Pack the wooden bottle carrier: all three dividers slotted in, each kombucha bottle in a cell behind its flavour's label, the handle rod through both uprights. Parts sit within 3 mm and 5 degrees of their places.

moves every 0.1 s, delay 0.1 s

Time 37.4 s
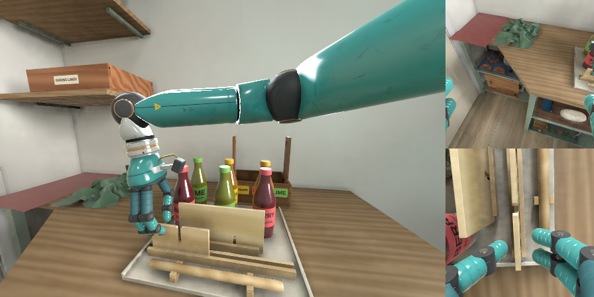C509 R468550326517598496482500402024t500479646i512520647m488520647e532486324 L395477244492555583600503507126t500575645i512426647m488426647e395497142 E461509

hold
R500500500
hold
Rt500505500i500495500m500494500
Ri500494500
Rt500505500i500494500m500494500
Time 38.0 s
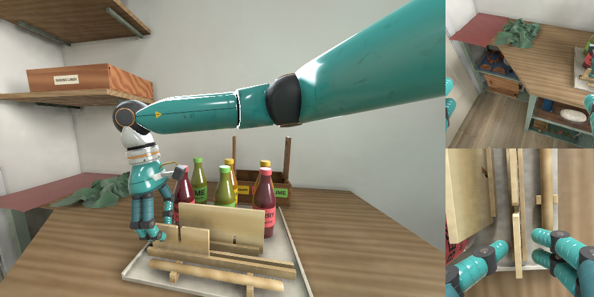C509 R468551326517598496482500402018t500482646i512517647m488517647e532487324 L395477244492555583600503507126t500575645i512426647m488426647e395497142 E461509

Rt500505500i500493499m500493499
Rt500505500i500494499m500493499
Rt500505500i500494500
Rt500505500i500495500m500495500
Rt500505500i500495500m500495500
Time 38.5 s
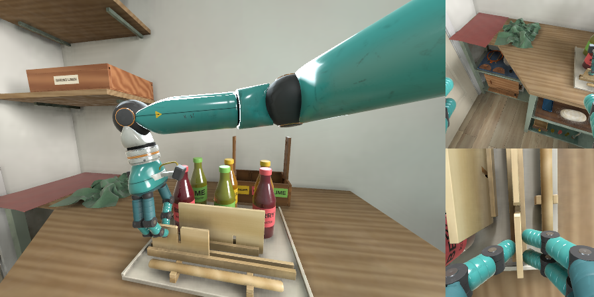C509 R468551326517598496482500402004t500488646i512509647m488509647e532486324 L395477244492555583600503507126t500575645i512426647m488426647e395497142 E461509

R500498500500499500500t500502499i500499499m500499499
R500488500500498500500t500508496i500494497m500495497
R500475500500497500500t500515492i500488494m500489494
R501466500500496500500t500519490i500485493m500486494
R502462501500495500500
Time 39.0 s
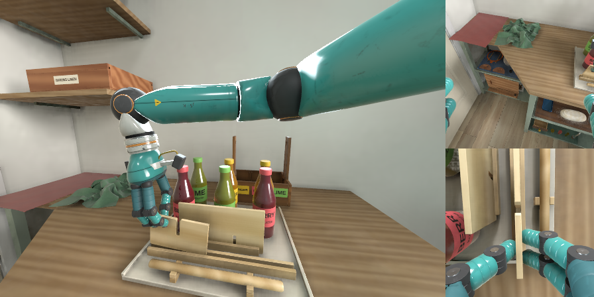C509 R468542326517598497486500401001t500490645i512508646m488508646e533482325 L395477244492555583600503507126t500575645i512426647m488426647e395497142 E461509

R504460502499494500500
R507459504499492500500m500487494e506470503
R510459504499491500500e509465503
R513459506500490500500e512464502
R518460508499488499500e516465502
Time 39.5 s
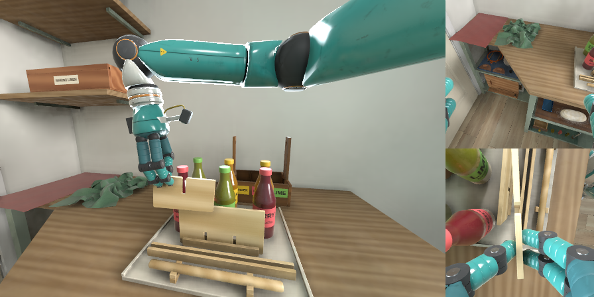C509 R473520328517599499501499400000t500490645i512508646m488508646e537466327 L395477244492555583600503507126t500575645i512426647m488426647e395497142 E461509

R522460510499487499500e521463500
R528463513499485500500e526470500
R532465515499483500500e531473500
R535473517499483499500e532477499
R535479518499483499500
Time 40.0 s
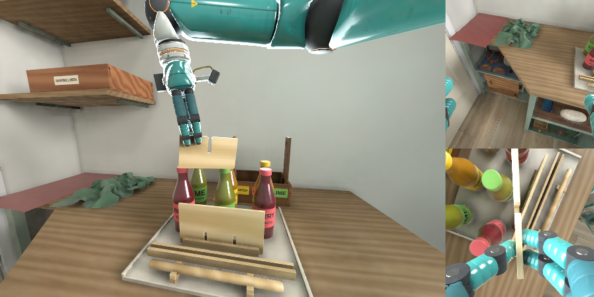C509 R488501335517599503530497405000t500490645i512508646m488508646e552450327 L395477244492556583600503507126t500575645i512426647m488426647e395497142 E461509

R533484521499482499500
R531493524499482499500
R529500528499482499500
R527506530499482499500
R525513532499482499500
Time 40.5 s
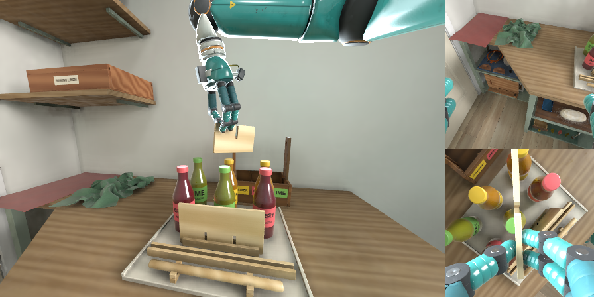C509 R505498348516598507560495420000t500490645i512508646m488508646e567449326 L395477244492555583600503507126t500575645i512426647m488426647e395497142 E461509

R523517534500482499500
R522522536500482499500
R521526537500482499500
R520528538500482500500
R520529539500482500500
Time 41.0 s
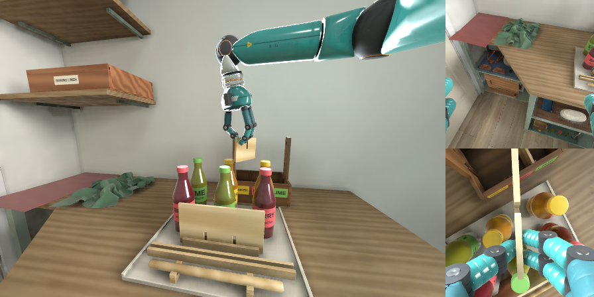C509 R517511368514598511583494445000t500490645i512508646m488508646e574456327 L395477244492555583600503507126t500575645i512426647m488426647e395497142 E461509

R520529539500482499500
R519529538500482499500
R518528537500483499500
R518526534500484500500
R514520527500487500500
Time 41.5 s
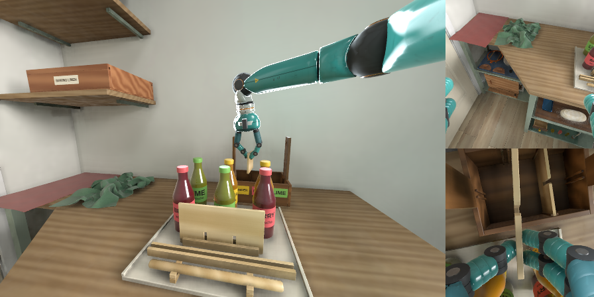C509 R528526388512598514596492474000t500490645i512508646m488508646e574464328 L395477244492555583600503507126t500575645i512426647m488426647e395497142 E461509

R509514518501491500500
R504507509501495500500
hold
hold
hold
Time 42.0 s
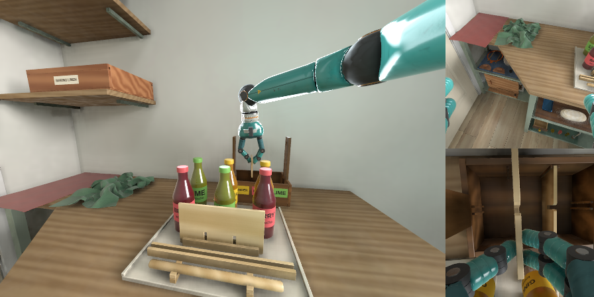C509 R530530393510598515598492482000t500490645i512508646m488508646e573466329 L395477244492555583600503507126t500575645i512426647m488426647e395497142 E461509

hold
R499503500503500500500
R498506499506500501500
R498508499505500501500
R499507499503500500500
R499504500
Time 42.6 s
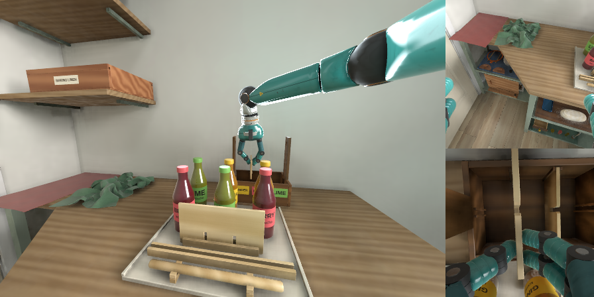C509 R530532393510597522598494482000t500490645i512508646m488508646e576467328 L395477244492555583600503507126t500575645i512426647m488426647e395497142 E461509

R500501500
hold
hold
hold
R500500500502501500500
R500500500503501501500
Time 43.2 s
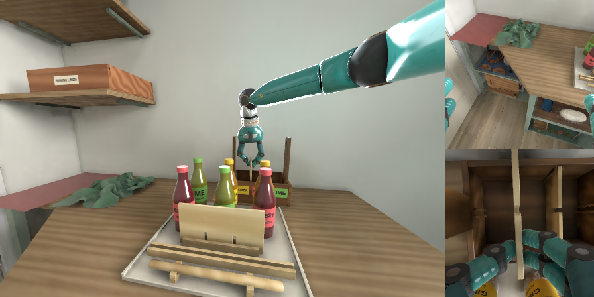C509 R530533393510597522598494482000t500490645i512508646m488508646e576467328 L395477244492555583600503507126t500575645i512426647m488426647e395497142 E461509

hold
R500500499501500500500
hold
hold
hold
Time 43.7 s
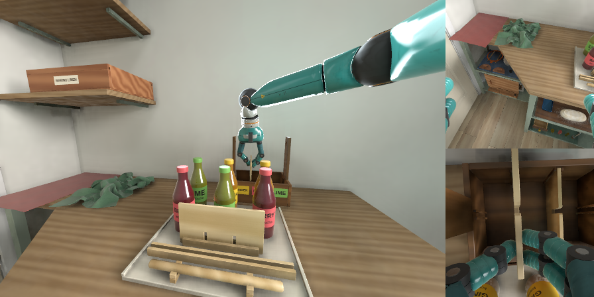C509 R530533393510596525598495481000t500490645i512508646m488508646e578466328 L395477244492555583600503507126t500575645i512426647m488426647e395497142 E461509

hold
R500500500501500499500
hold
R500500500
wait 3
R500501500499499500500
R500502500
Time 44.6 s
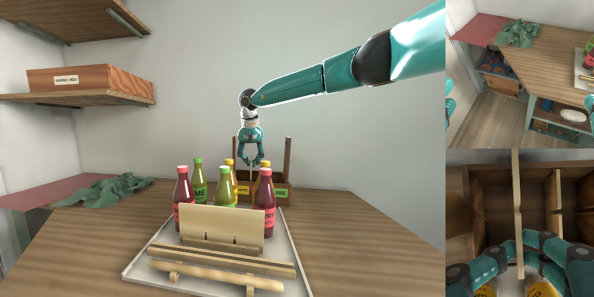C509 R530533393510596526598494481000t500490645i512508646m488508646e577467328 L395477244492555583600503507126t500575645i512426647m488426647e395497142 E461509

R500504500
R500505500
R500505500
R500504500
R500503500
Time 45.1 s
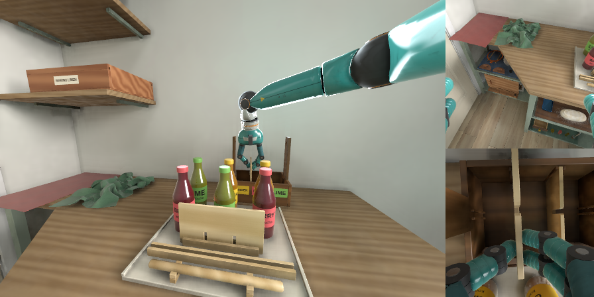C509 R530536393510596525598494482000t500490645i512508646m488508646e577468328 L395477244492555583600503507126t500575645i512426647m488426647e395497142 E461509

hold
hold
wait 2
R500509500i500485493m500486494
R500519500500501501500
R500526500
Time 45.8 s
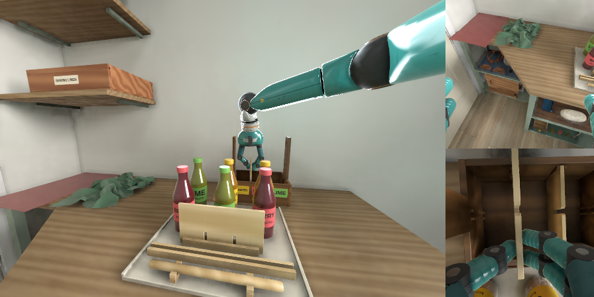C509 R530539393510596525598494481000t500490645i512508646m488508646e577470328 L395477244492555583600503507126t500575645i512426647m488426647e395497142 E461509

R500527500
R500523499
R500518499
R500512500
R500510500
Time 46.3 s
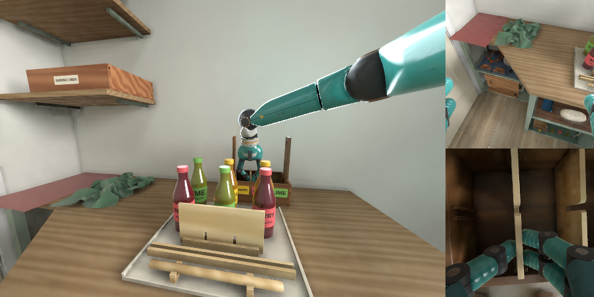C509 R530551393510596525598495481000t500490645i512508646m488508646e575475329 L395477244492555583600503507126t500575645i512426647m488426647e395497142 E461509

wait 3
R500501500
hold
hold
Rt500513494i500489495m500489495
Rt500504498i500496498m500496498
Rt500499500i500501500m500501500
Rt500498500i500502500m500502500
Rt500497500i500503500m500503500
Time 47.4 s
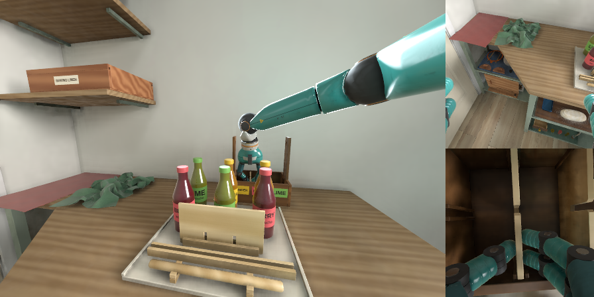C509 R530552393510596525598495481003t500489645i512509647m488509646e575475329 L395477244492555583600503507126t500575645i512426647m488426647e395497142 E461509

Rt500496500i500504500m500504500
Rt500493500i500507500m500507500
Rt500496500
hold
hold
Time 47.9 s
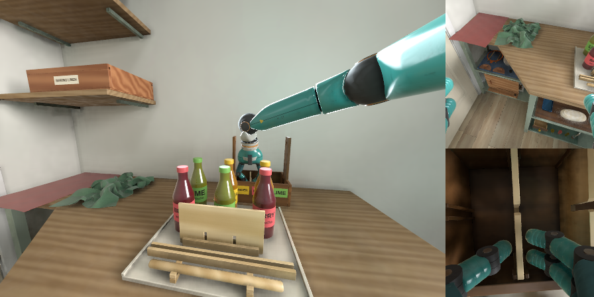C509 R530552393510596525598495481017t500482645i512516647m488515646e575475329 L395477244492555583600503507126t500575645i512426647m488426647e395497142 E461509

hold
R500499500
R500497500499499500500
R500487500499495500500
R500476500499491501500
R499467497498488501500
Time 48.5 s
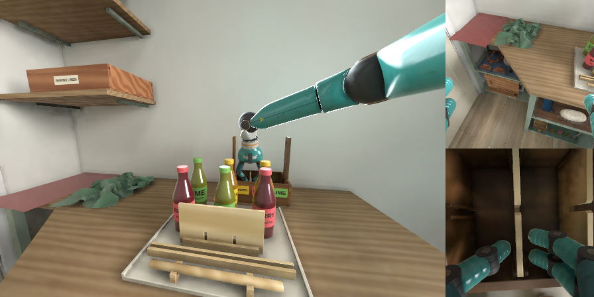C509 R530548393508597525599495486018t500482645i512517647m488517646e577473328 L395477244492555583600503507126t500575645i512426647m488426647e395497142 E461509

R499464493497485500500
R498462488497484500500
R496464482496483500500
R494467476496482500500
R493470471497482500500
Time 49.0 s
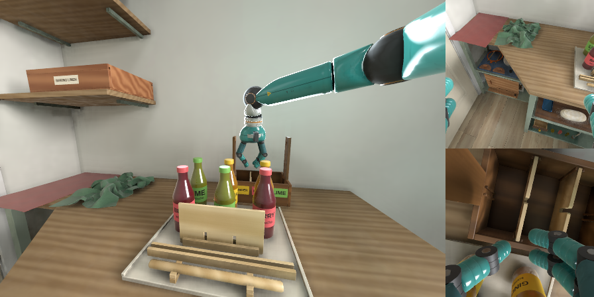C509 R528529386501598521599496515018t500482645i512517647m488517646e584464326 L395477244492555583600503507126t500575645i512426647m488426647e395497142 E461509

R492472468497483500500
R492473467496483500500
R491473467496483499500e508485494
R491473467496483499500
R491474467496482499500
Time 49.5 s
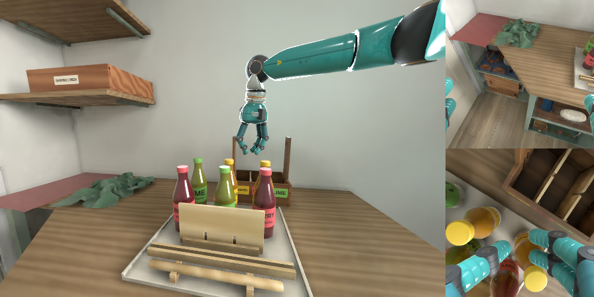C509 R523514369496599515588497547018t500482645i512517647m488517646e590456322 L395477244492555583600503507126t500575645i512426647m488426647e395497142 E461509

R492477467497482499500
R492482468497483498500
R492487470497483498500
R491494471497482498500
R492500472497482498500
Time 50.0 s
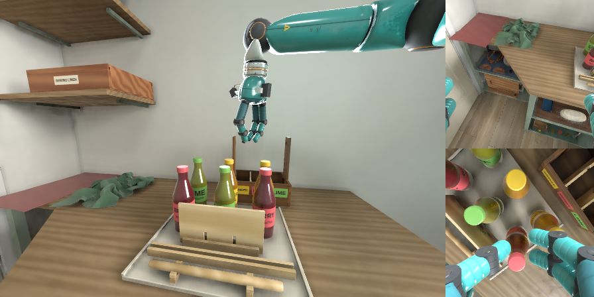C509 R518504351494599509568498573018t500482645i512517647m488517646e591453321 L395477244492555583600503507126t500575645i512426647m488426647e395497142 E461509

R492507473497483498500
R492514474497483498500
R492523476497482498500
R493530477498482498500
R493536479498483497500e493509505
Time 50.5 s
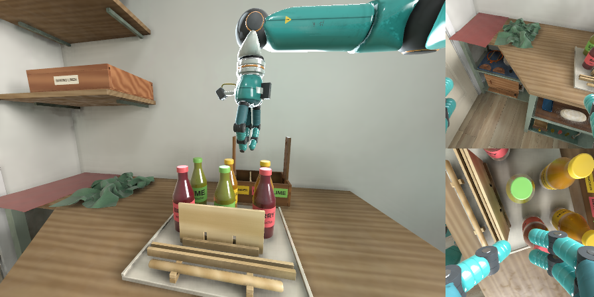C509 R514511337497600502540499592018t500482645i512517647m488517646e589456323 L395477244492555583600503507126t500575645i512426647m488426647e395497142 E461509

R493538482498485498500
R495532486499488498500
R497523490499491499500
R498511495500496500500
hold
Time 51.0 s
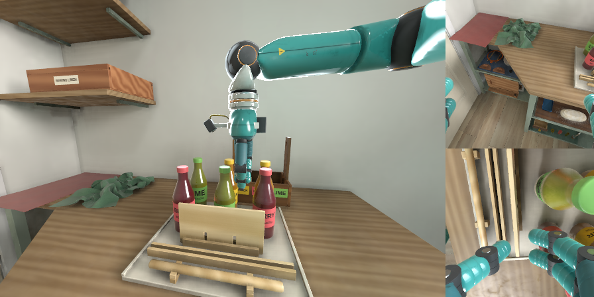C509 R511527329500600500518500598018t500482645i512517647m488517646e585461325 L395477244492555583600503507126t500575645i512426647m488426647e395497142 E461509

R500500500500500500500
hold
R500502500t500498500i500502500m500502500
R500511500
R499521499t500498500
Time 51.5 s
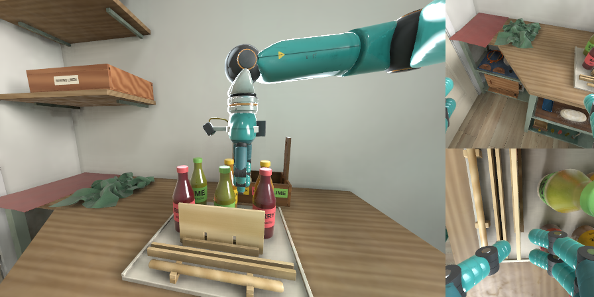C509 R511530329500600500518500598020t500481645i512518647m488518646e585462325 L395477244492555583600503507126t500575645i512426647m488426647e395497142 E461509

R499526499
R500527500
R500523500
R500518500
R500510500
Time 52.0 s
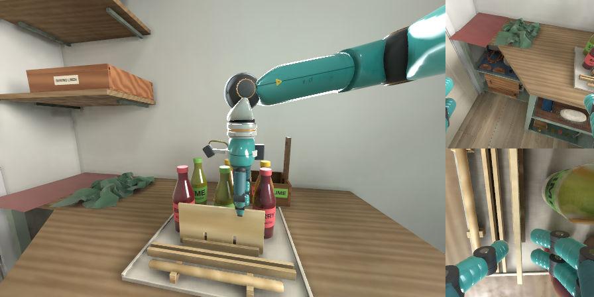C509 R511542329500600500518500598022t500480645i512519647m488518646e583468326 L395477244492555583600503507126t500575645i512426647m488426647e395497142 E461509

hold
hold
Rt500504500i500496500m500496500
Rt500505500i500495500
Ri500495500m500496500
